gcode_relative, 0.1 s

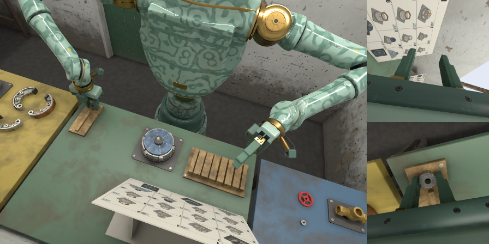R 298 -330 26, 0 0 -100, 0 100 0, 29. L 456 256 260, 84 -51 -17, 15 -8 99, 44. Base. Camera 742 126 807, -54 -8 -84, -29 95 10

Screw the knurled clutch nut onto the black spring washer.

T1 G91 G1 X-0.1 Y-0.1 Z0.5 A0.0 B0.0 C0.0 S24.0
